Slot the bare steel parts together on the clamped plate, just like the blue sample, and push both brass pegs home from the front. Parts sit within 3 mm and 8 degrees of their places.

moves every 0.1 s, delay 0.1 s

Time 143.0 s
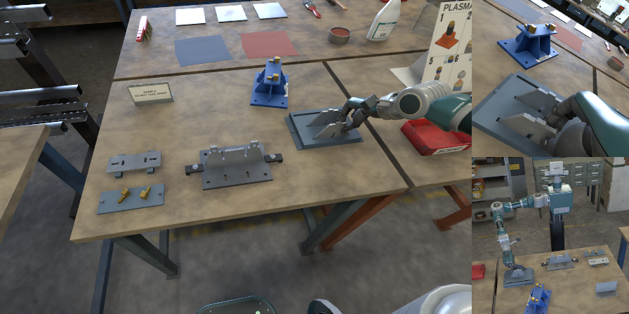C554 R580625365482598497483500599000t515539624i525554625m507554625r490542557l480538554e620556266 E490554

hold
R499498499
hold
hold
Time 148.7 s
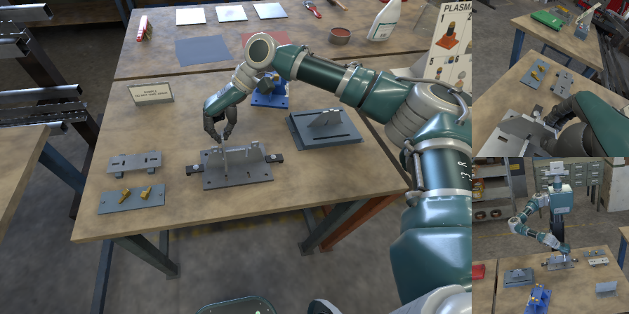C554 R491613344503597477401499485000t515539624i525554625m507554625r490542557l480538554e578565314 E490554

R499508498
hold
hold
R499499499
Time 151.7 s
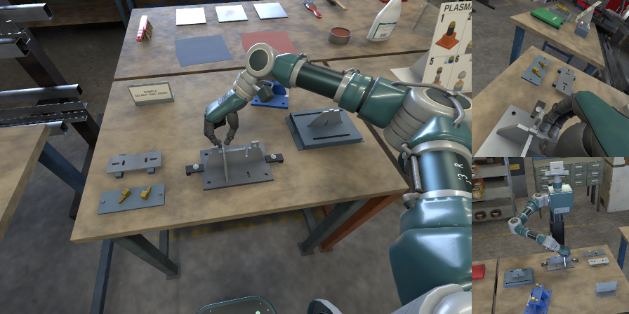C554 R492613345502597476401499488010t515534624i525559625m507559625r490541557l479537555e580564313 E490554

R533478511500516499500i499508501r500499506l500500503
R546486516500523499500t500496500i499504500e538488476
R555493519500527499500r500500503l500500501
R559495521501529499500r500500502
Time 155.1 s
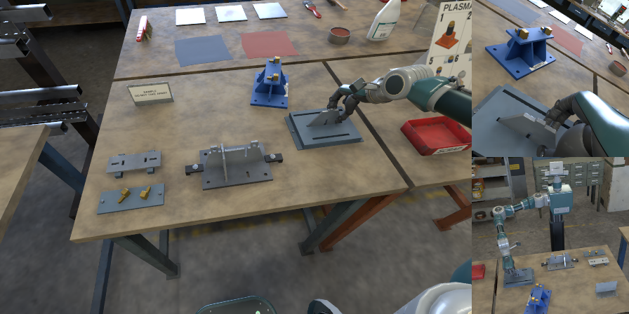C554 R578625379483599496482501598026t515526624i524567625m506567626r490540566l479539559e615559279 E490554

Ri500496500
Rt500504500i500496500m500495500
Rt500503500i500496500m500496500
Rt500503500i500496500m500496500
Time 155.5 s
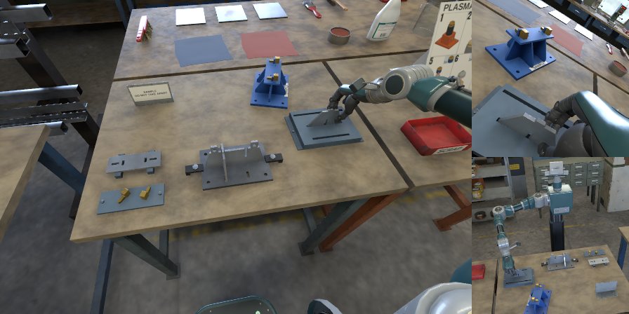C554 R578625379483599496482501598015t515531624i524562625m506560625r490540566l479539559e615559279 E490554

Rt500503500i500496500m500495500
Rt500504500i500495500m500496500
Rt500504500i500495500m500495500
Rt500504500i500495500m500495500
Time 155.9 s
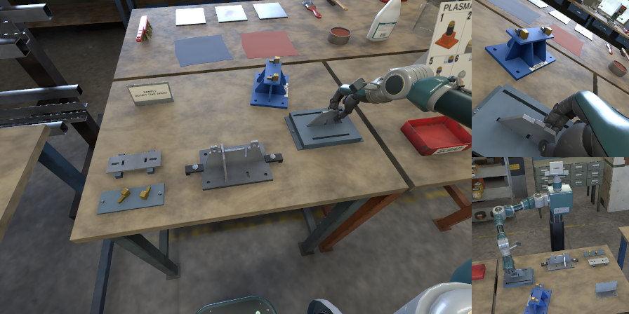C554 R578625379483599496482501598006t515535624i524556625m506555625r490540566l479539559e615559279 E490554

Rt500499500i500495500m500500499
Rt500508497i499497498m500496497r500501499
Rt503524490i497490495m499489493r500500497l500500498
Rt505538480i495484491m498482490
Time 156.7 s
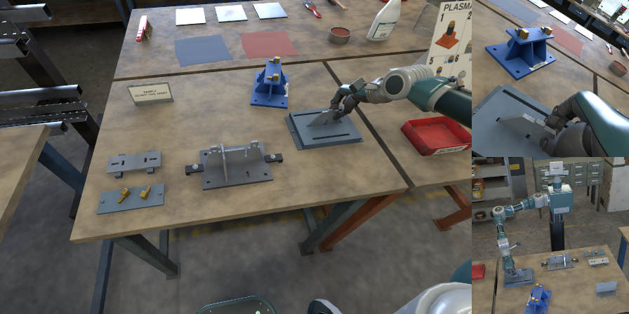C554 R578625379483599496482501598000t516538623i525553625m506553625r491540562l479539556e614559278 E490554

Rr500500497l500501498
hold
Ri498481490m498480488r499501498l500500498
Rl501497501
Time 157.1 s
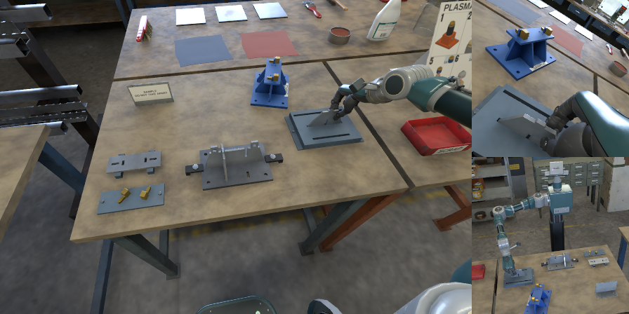C554 R577625379483598497482500598000t515539623i521553625m506553625r490541558l479539554e615559278 E490554

hold
Rr500500499
Rl501500500
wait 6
R499497498
R499493498
R499486499
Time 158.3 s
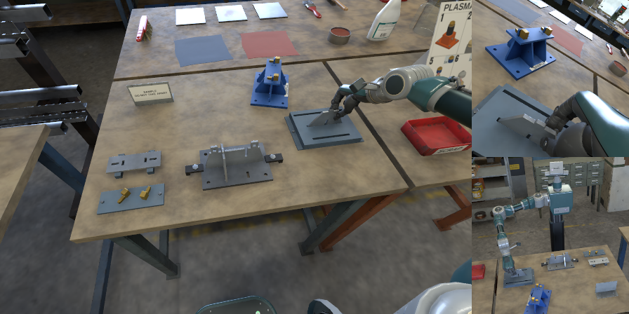C554 R578624378483599496482501598000t515538623i521553625m506553625r490540558l479538554e615559278 E490554

R499479498
R498473498
R498472498e501493499
R498478499e500494501
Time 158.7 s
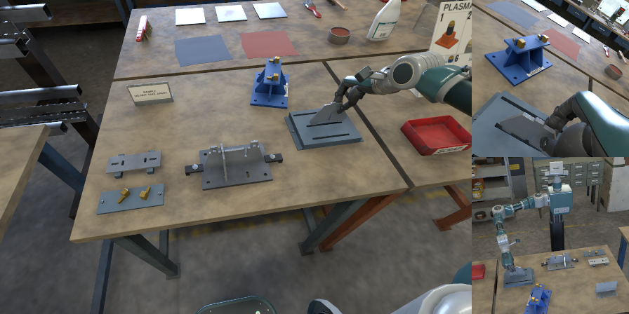C554 R578613378483599497482500598000t516538623i521553625m506552624r490540558l479538554e615557277 E490554

R499486499500501501500e500496501
R499493499
hold
hold
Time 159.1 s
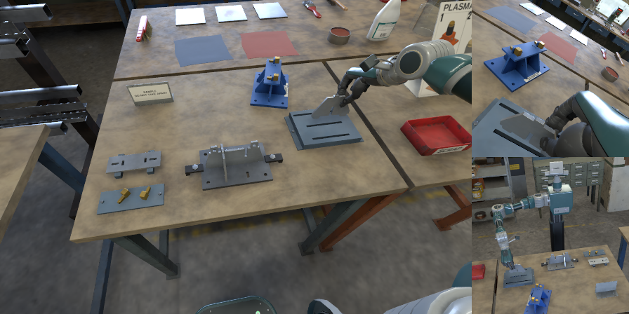C554 R577611379483598497483500599000t516538623i521553625m506552624r490540558l479538554e615556277 E490554

R492495496500495500500
R483490492500489500500
R470484487500481500500
R458480482499474501500
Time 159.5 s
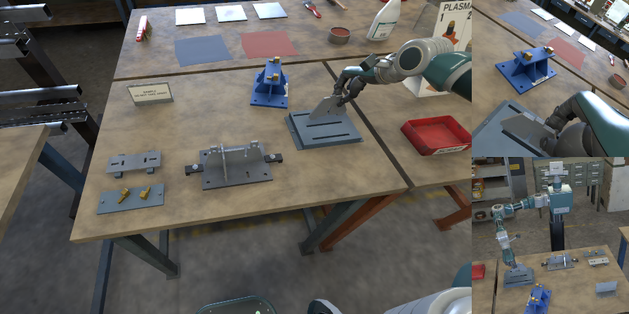C554 R571608376484598494468501595000t516538623i521554625m506552624r490540558l479538554e615555278 E490554

R450476480498469501500
R445475478498465501500
R442477477498464501500e485497525
R441481476498464502500e481498528
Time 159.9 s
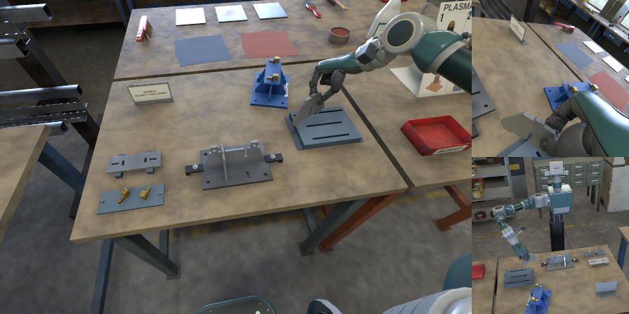C554 R549598366488598484426502568000t516538623i521554625m506552624r490540558l479538554e610555286 E490554

R441487475498464502500e477502531
R440494475498464502500e473502533
R439499475498464503500
R440502475498465503500
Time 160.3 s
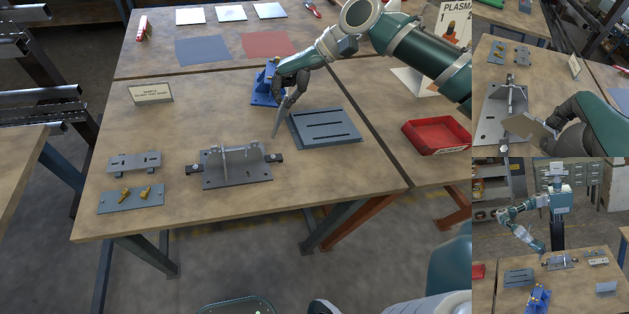C554 R524595356495597477402500520000t516538623i521554625m506552624r490540558l479538554e599555300 E490554

R448506478498469503500
R459509482499474502500
R474513488499482501500
R487514493500489501500e486505509
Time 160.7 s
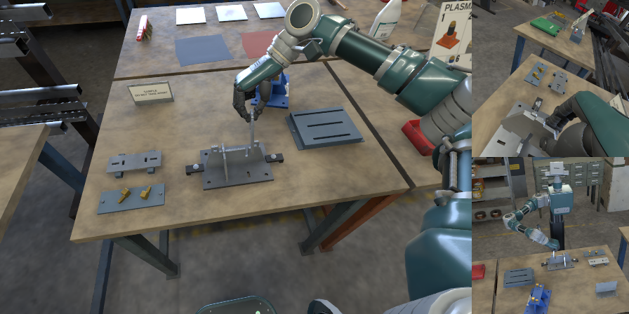C554 R507599348502597474402497481000t516538623i521554625m506552624r490540558l479538554e586559310 E490554

R495512497500494501500
R498507498500497501500
R499503498
R499500499
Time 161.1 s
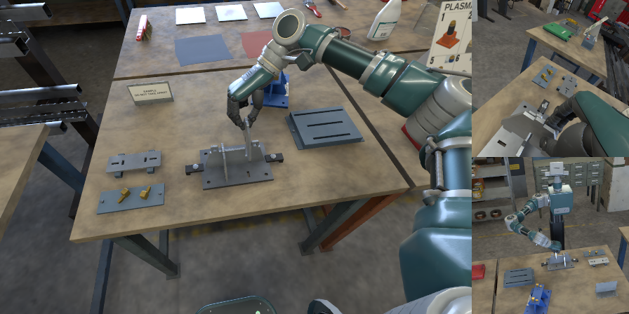C554 R506603347502597475403496475000t516538623i521554625m506552624r490540558l479538554e584560311 E490554

hold
hold
R499500498499499499500
R500502498
R500505498500498500500
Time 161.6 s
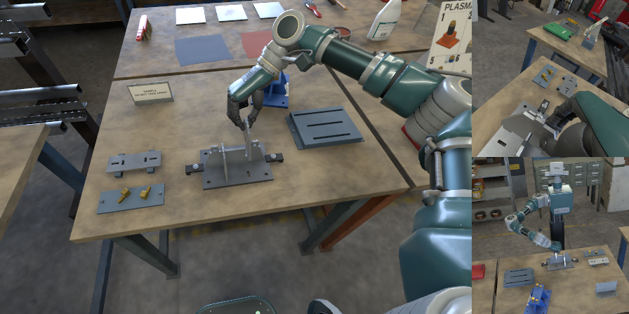C554 R505603347503597474404496474000t516538623i521554625m506552624r490540558l479538554e584561311 E490554

R500507498
R499509498
R499511498
R500514498
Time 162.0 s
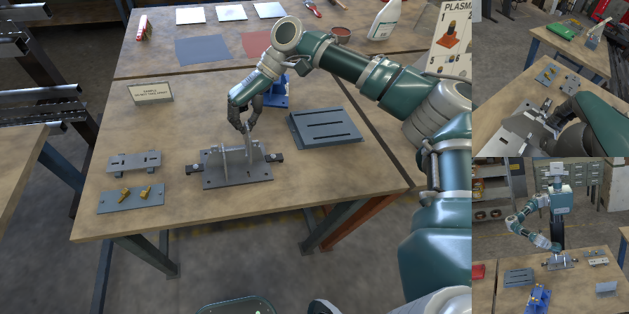C554 R506607347503597474404496472000t516538623i521554625m506552624r490540558l479538554e584563311 E490554

R500515499
R500513499
R499509499
hold
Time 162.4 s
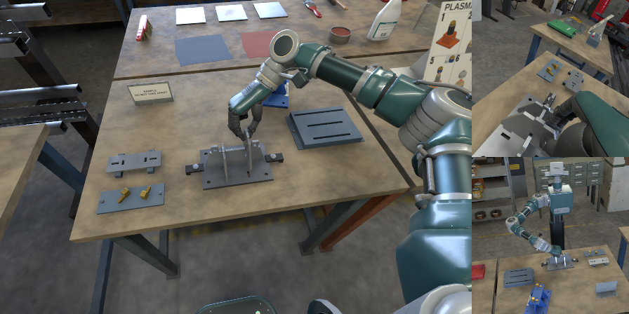C554 R506614347503597474404496472000t516538623i521554625m506552624r490540558l479538554e584566311 E490554

R499500498
R499499498
hold
hold
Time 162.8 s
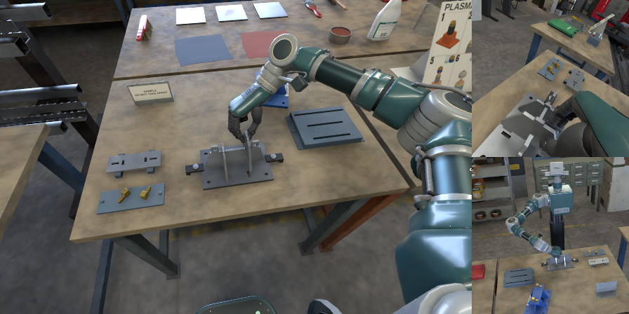C554 R506615347503597474404496472000t516538623i521554625m506552624r490540558l479538554e584566311 E490554

R499499499499500500500
R499500499
R499502499
R499505499
R499508498
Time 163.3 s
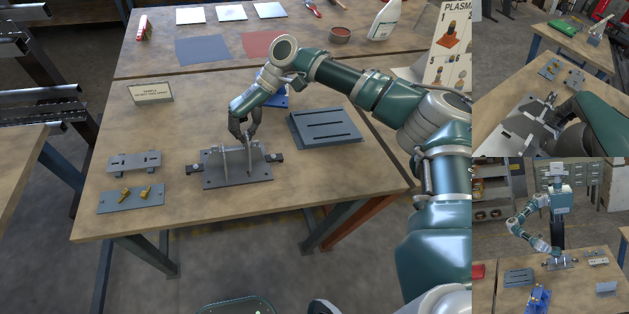C554 R506616347503596474404495472000t516538623i521554625m506552624r490540558l479538554e583567311 E490554

R499510498
R499510499e497502501
R499509499e497502501
R499507498500499500500e498503500
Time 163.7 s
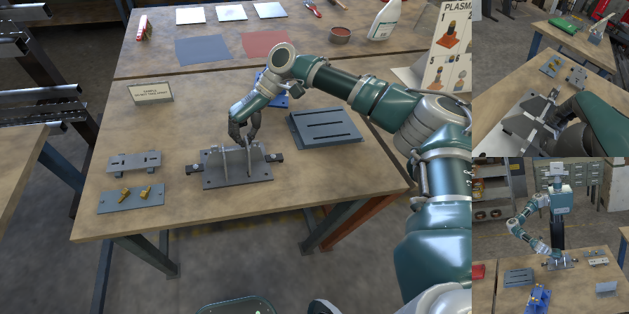C554 R506621347503596473404495473000t516538623i521554625m506552624r490540558l479538554e583569311 E490554

R499505498e498502501
R500504499
R500504499
R499504499
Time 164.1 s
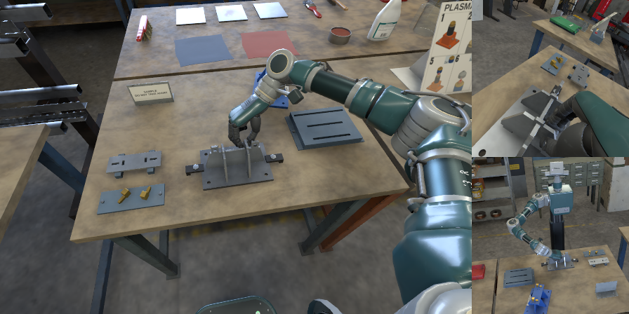C554 R506624347503596473404495472000t516538623i521554625m506552624r490540558l479538554e582569311 E490554

R499503499
hold
hold
Rt502520492i499490496m499490495l500500501
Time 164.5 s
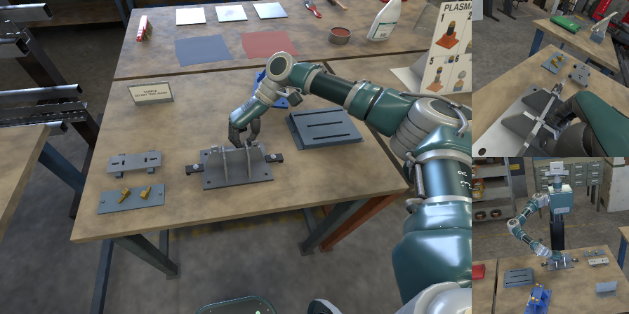C554 R506625347503596474404495472000t516538624i521554625m506552625r490540558l479538554e582570311 E490554

R500499498t500499500i500499500m500499500l500500501
R500494498i500501500m500501500l501500500
R500488498t500499500i500501500m500502500l501500500
R499476499t500499499i500502499m500502499
R497467498500501500500t500498499i500502499m500502499
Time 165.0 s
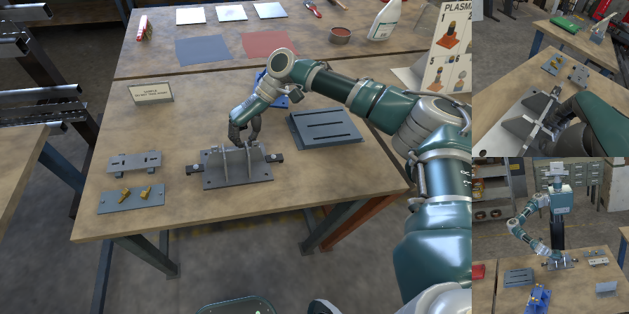C554 R506619347503596473404495472005t516535624i521556625m506555625r490540558l479538554e583568311 E490554

R490466497500505499500t500492500i500509500m500510500r500500503l500500501
R481470497501511499500t500487501i501514501m500515501r500500504l500500502
R468479496501520498500t499484501i502518501m500518501r500499504l500501504e500486502
R457487495502527496500t499483500i502518500m500518500r500501504
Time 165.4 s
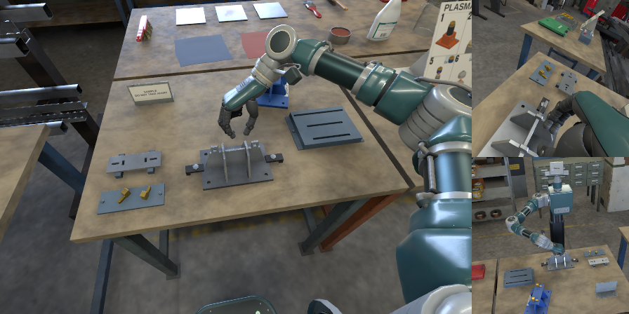C554 R498607346501597474401498488032t515523624i522571625m506570625r490540561l479538556e583562311 E490554

R448493494502531495500t500482500i501518500m500518500r500501503l500501503
R443496493502533496500t500485500i501515500m500516500r500500503
R443498493503533497500t500490500r500500502e477478513
R445500493503532497500e468476515
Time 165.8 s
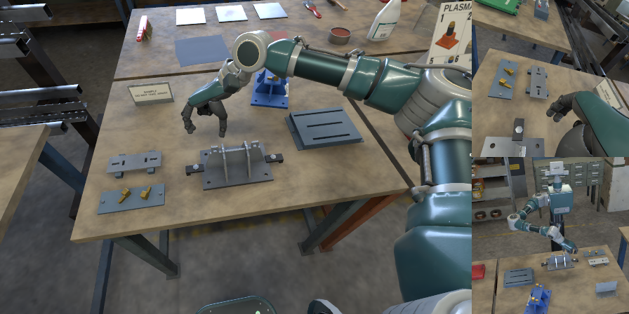C554 R475606344497598478407505536072t515504624i524591626m506590625r490540565l479539559e576554316 E490554

R447505492504531497500r500500501e460489516
R447511492505530497500e452504516
R444517492505530496500e440507515
R440521492506532495500e425506512
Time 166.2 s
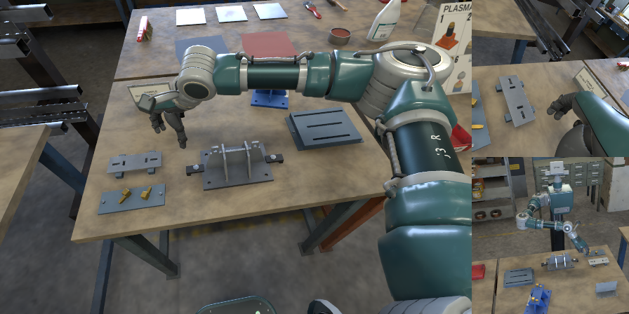C554 R453610342495599486432507573075t515502624i524592625m506591625r490540566l479539559e555552323 E490554

R440523492507533496500
R445525493507531496500
R457526494506526496500
R471526495505520497500e450521488
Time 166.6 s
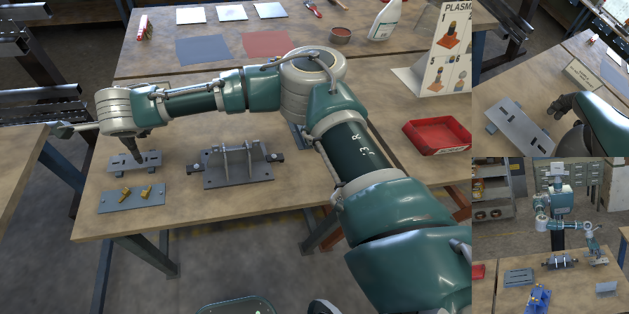C554 R431620340498600498471501596075t515502624i524592625m506591625r490540566l479539559e523557322 E490554

R485522497503513498500e469527489
R495516499502507499500e487523493
R500509499e497513497
R501504499e499506499
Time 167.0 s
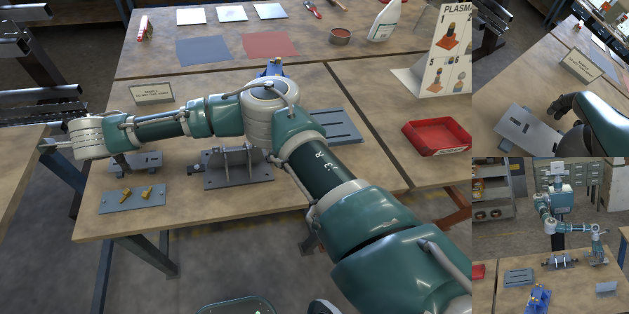C554 R427627339499600502483498599075t515502624i524592625m506591625r490540566l479539559e515566319 E490554

hold
hold
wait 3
R501500499
hold
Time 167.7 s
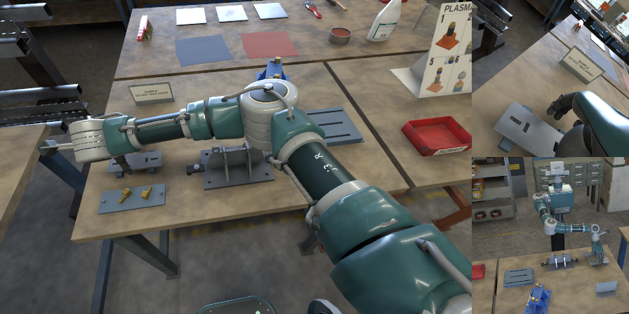C554 R427628339499600502483498599075t515502624i524592625m506591625r490540566l479539559e515567319 E490554

R501500499
hold
hold
R501503501500500499500
R501507502500501498500e498512497
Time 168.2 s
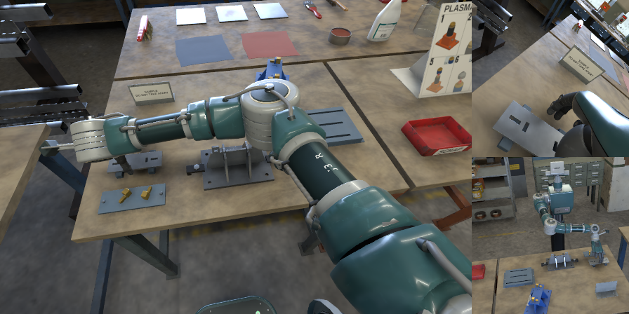C554 R427629340500600502483498599075t515502624i524592625m506591625r490540566l479539559e515567319 E490554

R501512502e500519496
R501514502500500499500e500522495
R501512501e500519495
R500508499e500514496
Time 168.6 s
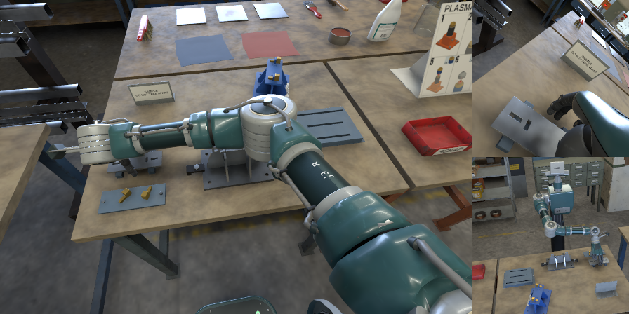C554 R428634341501600501483499599075t515502624i524592625m506591625r490540566l479539559e515575317 E490554

R500504499
hold
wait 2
Rt500506500i500495500m500495500
hold
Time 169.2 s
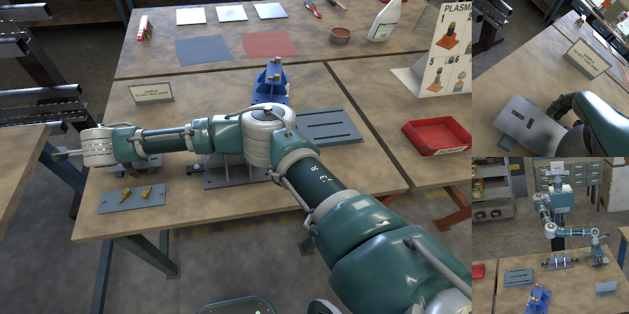C554 R428635341501600501483499599069t515505624i524589625m506589625r490540566l479539559e515577316 E490554

Rt500506500i500495500m500495500
Rt500506500i500495500m500495500
Rt500505500i500495500m500495500
Rt500505500i500495500m500495500
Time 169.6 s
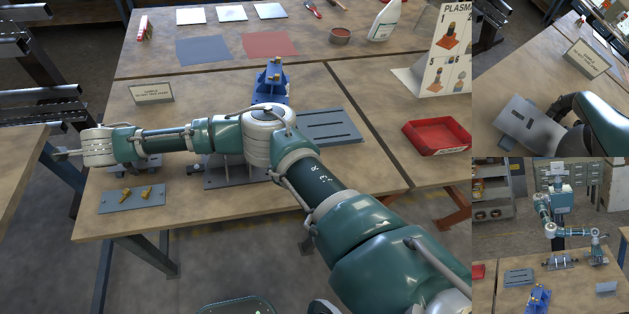C554 R428635341501600501483499599056t515512624i524582625m506583625r490540566l479539559e515577316 E490554

Rt500504500i500495500m500495500
Rt500499500i500495500m500495500
Rt500505500i500498500m500498500
Rt501516498i499494499m500494498r500500497l500500498
Rt502526495i499490498m500490497l501500497
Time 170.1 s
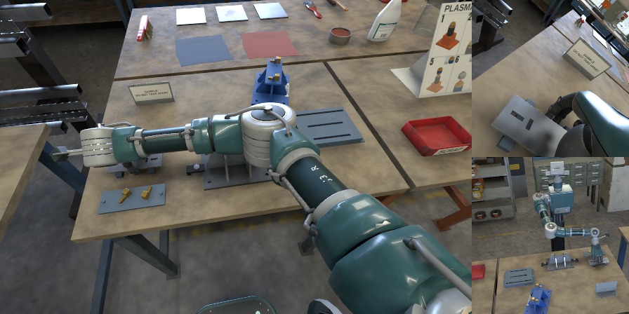C554 R428635341501600501483499599052t515513624i524580625m507580625r490540564l479539558e515577316 E490554

Rt502527495i499488498m499489497r500500497
Rt502527495i499486498m499487497r500500497l501501497
hold
Rr500500497l500500498
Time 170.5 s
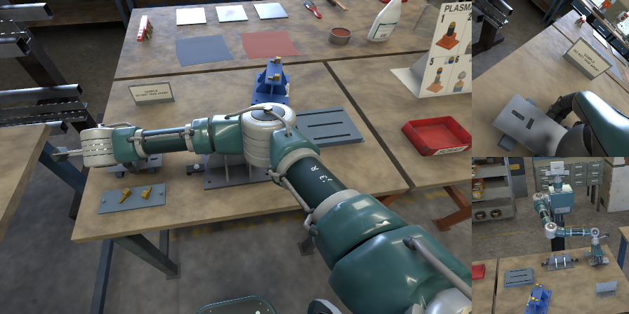C554 R428635341501600501483499599050t515514624i524579625m506580625r491540561l479540555e515577316 E490554

Rm500487497r500500497l500500498
hold
Rl501498500
hold
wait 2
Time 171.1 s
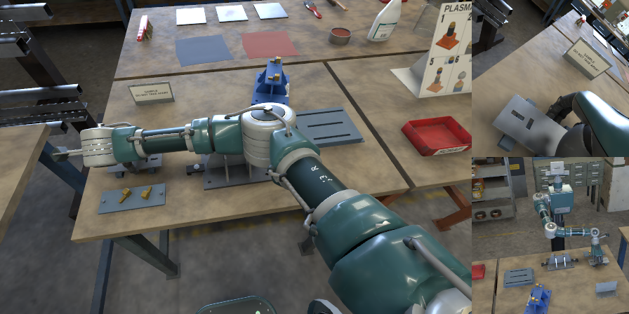C554 R428635341501600501483499599050t515514624i524579625m506579625r491540559l480538554e515577316 E490554

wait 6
R500497499
R500494499
R500488499
R500484499
R500485498
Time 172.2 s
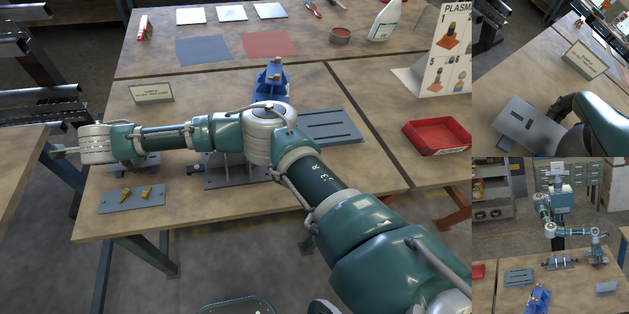C554 R428631341501600501483499599050t515514624i524579625m506579625r491540559l480538554e516575317 E490554

R500488498
R500492499
hold
hold
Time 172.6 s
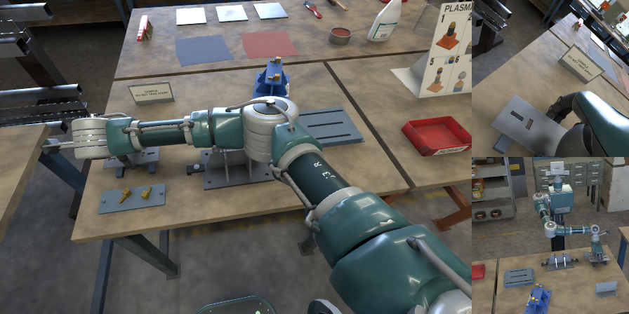C554 R428628341501600501483499599050t515514624i524579625m506579625r491540559l480538554e516574317 E490554

R507495499
R515489499
R528481499
R539475499500500501500e539488511
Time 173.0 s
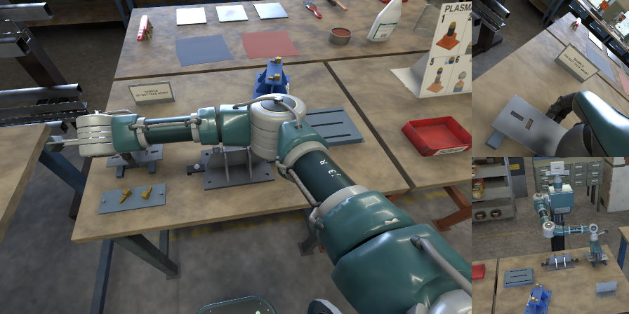C554 R434624340501600501483499599050t515514624i524579625m506579625r491540559l480538554e522573319 E490554

R547470499e548483511
R551467499
R553469499499499500500
R554473499
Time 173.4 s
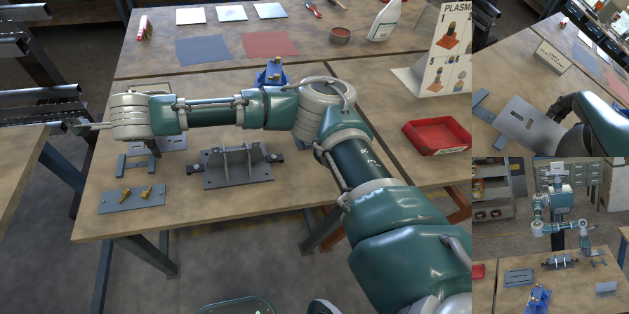C554 R455611341500600501483499599050t515514624i524579625m506579625r491540559l479538554e544566323 E490554

R556481499499500500500e557492494
R558489498499500501500e560494488
R559496498e561495483
R558501499e559497478
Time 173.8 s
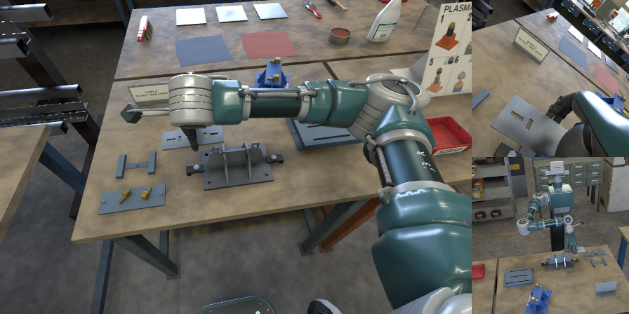C554 R480607341498600500483500599050t515514624i524579625m506579625r491540559l479538554e569564318 E490554

R551503499e552499476
R542504498499500500500e543500476
R527503499e529501482
R513502499e515500490
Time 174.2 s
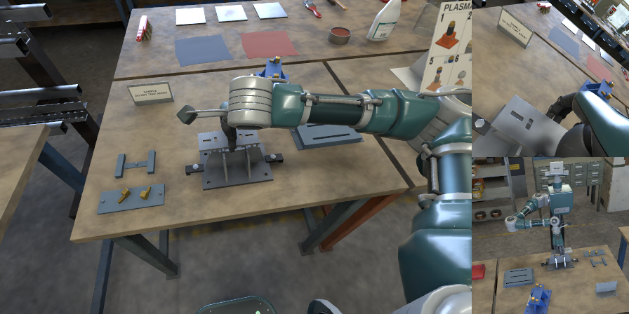C554 R498609341498600498483501599050t515514624i524579625m506579625r491540559l479538554e587564309 E490554

R503501499
hold
hold
R500498499
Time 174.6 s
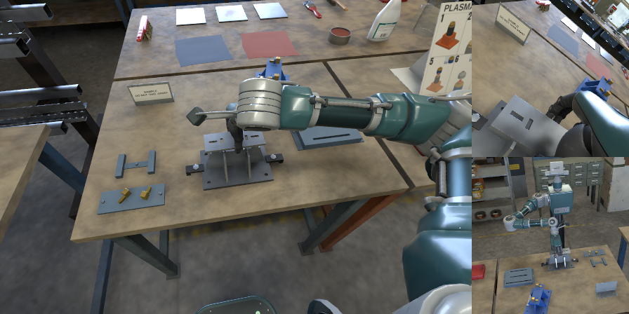C554 R500609341498600498483501598050t515514624i524579625m506579625r491540559l479538554e589564308 E490554

hold
R500500498
R500502498
R501504497
